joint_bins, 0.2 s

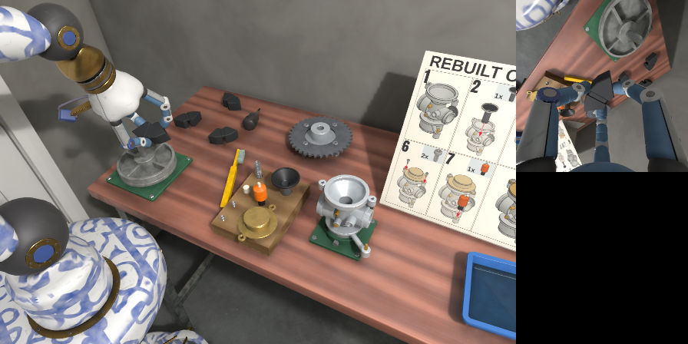R joints -8 -29 8 140 7 47 -22, 322 94 190, 35 12 -93, 76 54 36, 36, tips 0 -26 146, 21 12 145, -24 14 146. Torso joints 486. Base. Camera 113 -520 633, 42 58 -69, 74 -66 -10

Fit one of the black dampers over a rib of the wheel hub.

124 139 157 126 143 129 167 39 128 128 128 128 128 128 128 128 128 128 128 128 128
